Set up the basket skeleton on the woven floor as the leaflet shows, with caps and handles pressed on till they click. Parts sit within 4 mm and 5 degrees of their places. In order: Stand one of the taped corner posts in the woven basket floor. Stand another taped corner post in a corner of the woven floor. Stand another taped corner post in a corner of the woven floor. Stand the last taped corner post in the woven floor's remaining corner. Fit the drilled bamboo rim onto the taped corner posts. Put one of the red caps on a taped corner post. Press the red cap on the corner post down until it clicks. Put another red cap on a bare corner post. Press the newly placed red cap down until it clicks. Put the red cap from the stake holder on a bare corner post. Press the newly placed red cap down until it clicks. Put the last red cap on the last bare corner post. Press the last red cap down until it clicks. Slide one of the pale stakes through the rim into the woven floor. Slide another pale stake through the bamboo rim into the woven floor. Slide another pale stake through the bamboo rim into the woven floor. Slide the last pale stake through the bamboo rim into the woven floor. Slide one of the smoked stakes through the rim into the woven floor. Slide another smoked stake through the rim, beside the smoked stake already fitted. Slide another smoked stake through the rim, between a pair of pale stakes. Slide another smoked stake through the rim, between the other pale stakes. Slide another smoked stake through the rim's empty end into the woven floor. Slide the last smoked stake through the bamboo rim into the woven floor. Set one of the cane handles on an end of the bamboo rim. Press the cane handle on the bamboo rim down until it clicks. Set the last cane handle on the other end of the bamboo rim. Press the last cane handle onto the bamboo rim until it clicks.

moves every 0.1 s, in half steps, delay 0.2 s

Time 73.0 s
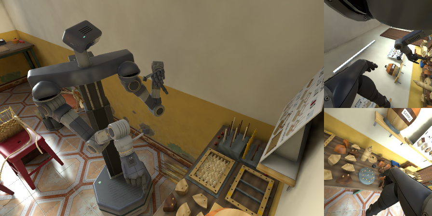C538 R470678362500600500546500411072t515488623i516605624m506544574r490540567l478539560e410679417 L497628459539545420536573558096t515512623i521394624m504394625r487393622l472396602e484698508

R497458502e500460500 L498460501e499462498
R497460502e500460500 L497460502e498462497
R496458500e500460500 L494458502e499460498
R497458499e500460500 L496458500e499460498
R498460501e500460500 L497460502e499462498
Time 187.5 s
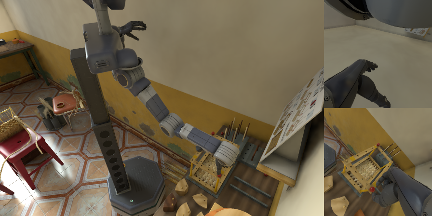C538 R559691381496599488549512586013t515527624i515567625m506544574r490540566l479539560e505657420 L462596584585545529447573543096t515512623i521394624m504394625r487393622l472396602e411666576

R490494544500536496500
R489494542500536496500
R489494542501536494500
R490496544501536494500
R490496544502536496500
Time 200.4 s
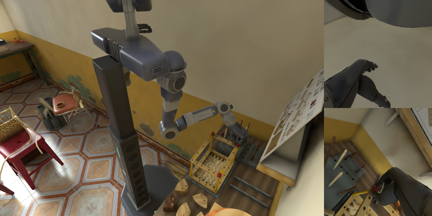C538 R597702423496598482587494452007t515531624i515562625m507545563r490542556l478542551e503676430 L470597567574545551437573527096t515512623i521394624m504394625r487393622l472396602e424666545

Rm500500501r500500501l500500501
Rt500497500m500498504r500500503l501498503
Ri499502500m500498507r500499504l501497504
Rm500498508r500498507l500499504
R499496498i500501500m499500506l500499502
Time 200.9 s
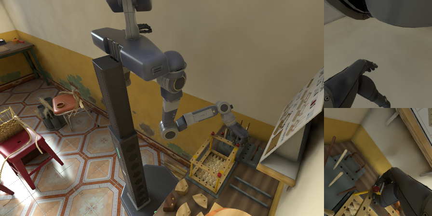C538 R597702423496598482587494452013t515527624i515567625m507544565r490542558l478541553e503676430 L471597567574545551437573527096t515512623i521394624m504394625r487393622l472396602e424666545

R499482498m499501504r500500503l500500502
R496470498503500501500m500500502r500500502
R493472500512500504500m500501502r500500502l501500502
R489482502521502508500
R485488502524502508500l500500502
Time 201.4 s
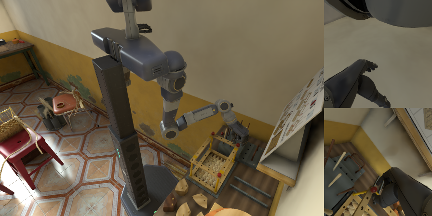C538 R597698424495599484587496452014t515526624i515568626m506543573r490541564l478540557e504676431 L471597567574545551437573527096t515512623i521394624m504394625r487393622l472396602e424666545

R485490502524500508500r500500501l500500502
R489498502521500508500
R491504501515500505500
R494504499508500502500
hold
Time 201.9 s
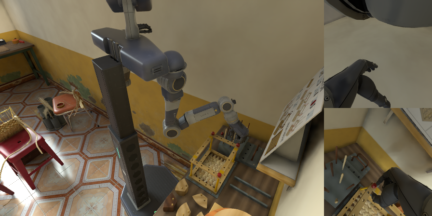C538 R594696426488599505587513452015t515526624i515568625m506544574r490540566l479539559e507676433 L471597567574545551437573527096t515512623i521394624m504394625r487393622l472396602e424667545

hold
hold
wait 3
R496506498
R496514498498500501500
R496516498
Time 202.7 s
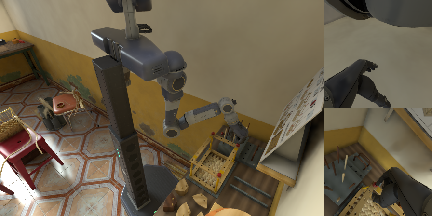C538 R593697426488599506587514452014t515526624i515567625m506544574r490540566l479539559e506676433 L471597567574545551437573527096t515512623i521394624m504394625r487393622l472396602e424666545

R494522499
R494526499i499504501
R494530499i498506502
R494530499502500506500i498508502
Ri498510503
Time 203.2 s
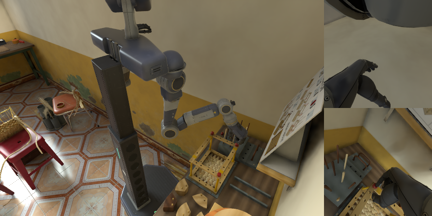C538 R593698426491599506587511452011t515526624i516562623m506544574r490540566l479539559e504676432 L470597567574545551437573527096t515512623i521394624m504394625r487393622l472396602e424667545

Ri498511503
Ri498512503
Ri498513503
Ri498514504
Ri498515504
Ri498516504
hold
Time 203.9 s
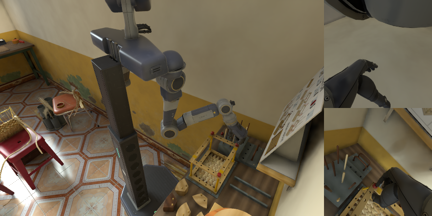C538 R593697426491599506587511452013t515526624i515564625m506544574r490540566l479539559e504676432 L470597567574544551437573527096t515512623i521394624m504394625r487393622l472396602e424667545

Ri499516502
hold
R495532496i499515501
R497524495
R497516495
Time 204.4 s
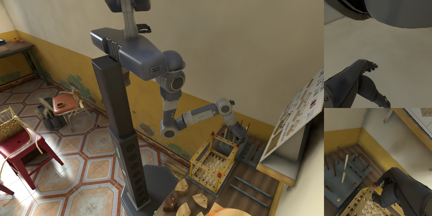C538 R593697426491599506587510452015t515526624i515568626m506544574r490540566l479539559e504676432 L470597567574544551437573527096t515512623i521394624m504394625r487393622l472396602e424667545

R498508494
R500498496
R500482496i499506500
R501468497i499501500
R499474498i500491499
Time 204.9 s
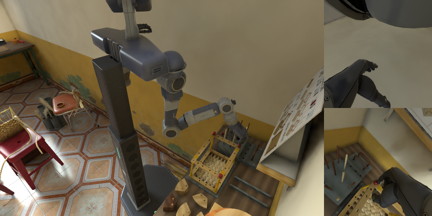C538 R593695425488599506587514452021t515526624i514580627m506544574r490540566l479539559e507676434 L471597567574545551437573527096t515512623i521394624m504394625r487393622l472396602e424667546

Ri501489499
hold
hold
R499500498i500498500
hold
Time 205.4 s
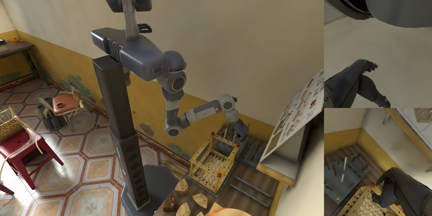C538 R593692425487599506587514452015t515526624i515569626m506544574r490540566l479539559e509676435 L471597567574545551437573527096t515512623i521394624m504394625r487393622l472396602e424666545

R499498503t500499501
R502488529494492499500
R503480560487484499500t500499500
R504486588485482498500
R504496604485480498500
R506500610486480500500 L499500498
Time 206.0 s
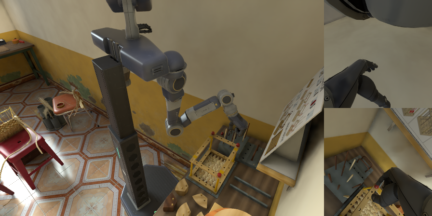C538 R594689440488599496592509461016t515525624i515568626m506544574r490540566l479539559e511676436 L470597567574545551437573527096t515512623i521394624m504394625r487393622l472396602e424666545

R506500610486480500500
R506500610485478498500e524492542
R506500610485478498500
R505508608485478498500
R505522601485476498500
